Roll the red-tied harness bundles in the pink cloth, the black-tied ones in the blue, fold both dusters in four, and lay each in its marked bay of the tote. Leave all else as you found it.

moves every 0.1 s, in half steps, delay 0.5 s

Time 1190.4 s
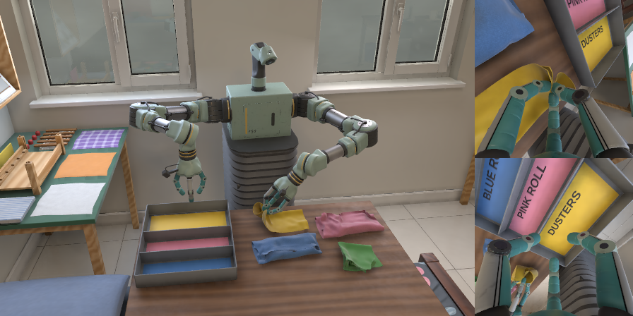C528 R454696555500600500488500599050t500467646i529516647m472517647e407640608 L524722567432573492428432491004t500503647i510493647m488493647e623664608

L538500507497500528500
L538500507496500527500
L537502505496500524500
L537504505496500524500
L535508506498500523500
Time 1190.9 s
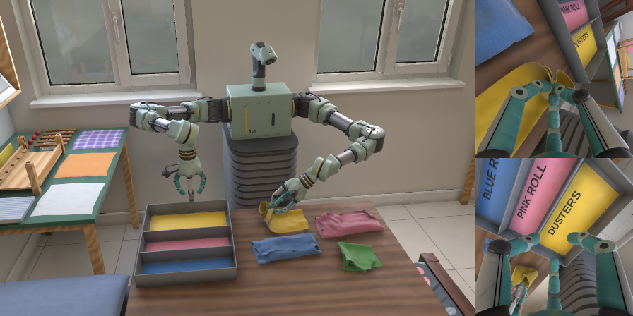C528 R454696556500600500487500599050t500467646i529516647m472517647e407640608 L530721568421560490441420492004t500503647i510493647m488493647e633675616

L535508506498500523500
L535512506498500523500
L535512506497500521500
L530510507497500518500
L525508505498500515500
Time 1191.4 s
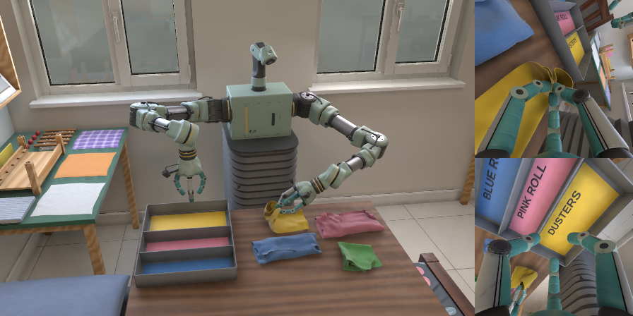C528 R454696556500600500488500599050t500467646i529516647m472517647e407640608 L538722569411545489456410495003t500503647i510493647m488493647e639686625

hold
hold
hold
hold
hold
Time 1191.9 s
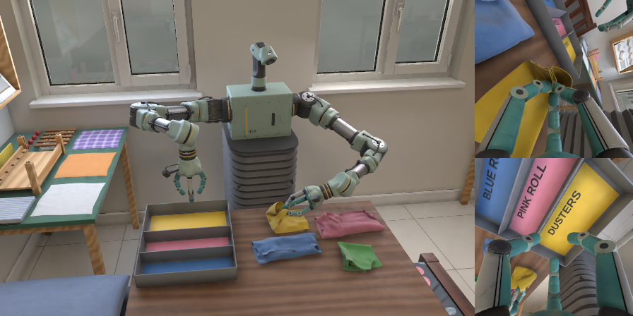C528 R454696556500600500488500599050t500467646i529516647m472517647e407640608 L543724570407534488466406496003t500503647i510493647m488493647e641695632

hold
hold
L498498501
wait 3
L502498503496500500500
L508498505492502498500
L513502506485504498500
L519502507482506497500
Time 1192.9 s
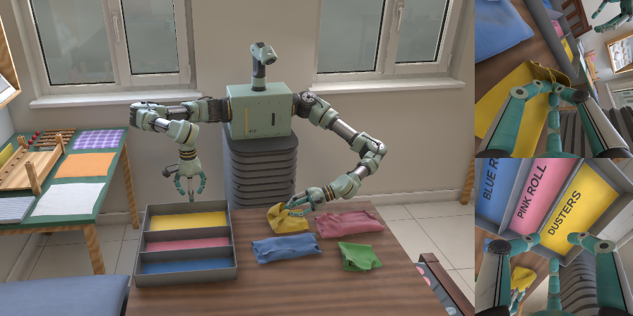C528 R454696555500600500488500599050t500467646i529516647m472517647e407640608 L544725570406532488469405496003t500503647i510493647m488493647e641697633

L520506506477508498500
L523506507476508496500
L523506507475508497500
L523504507475508497500e508500509
L521504508475510497500e505502508
L521506508476508496500
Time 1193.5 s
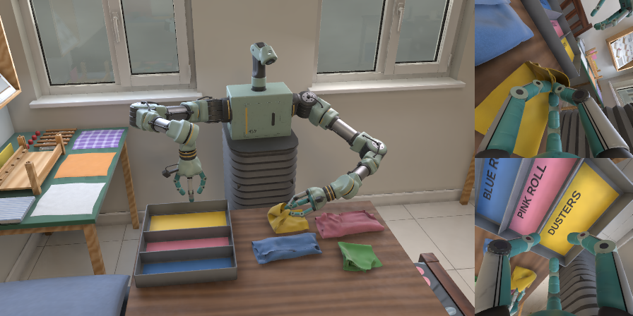C528 R454696556500600500488500599050t500467646i529516647m472517647e407640608 L545725570406532488468405504003t500503647i510493647m488493647e642698634

L519504507479508497500
L515504505485506498500
L509502503490504499500
hold
hold
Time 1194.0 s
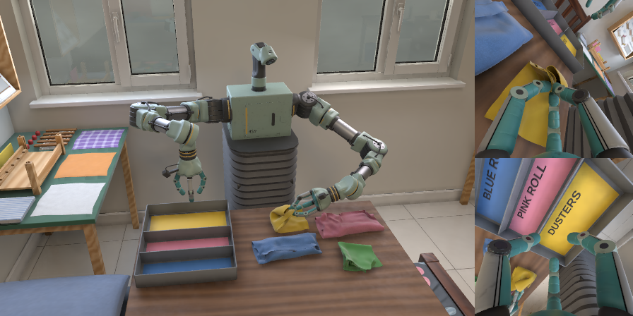C528 R454696556500600500488500599050t500467646i529516647m472517647e407640608 L550727571406532488467408521003t500503647i510493647m488493647e644698637

L501496502
hold
hold
Lt500489493i487509492m515509491
Lt500503497i497504496m505503495
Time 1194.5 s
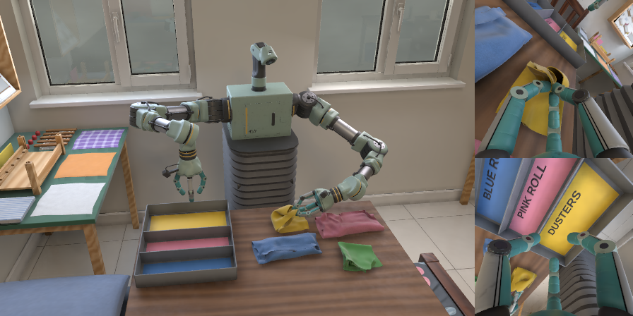C528 R454696555500600500488500599050t500467646i529516647m472517647e407640608 L552728572406532488466411530003t500503647i510492647m488493647e644699638

L499498503t500516500i508497500m494497499
Lt500520500i512494500m490494500
Lt500520501i513492502m488492502
Lt500510500i508496501m493495501
Li503498500
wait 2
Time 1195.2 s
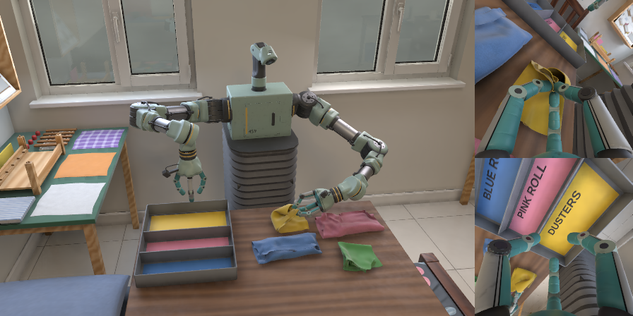C528 R454696556500600500488500599050t500467646i529516647m472517647e407640608 L552728572406532488466411530023t500519647i517490646m482490646e644699638

L502498503
hold
L503498505
hold
hold
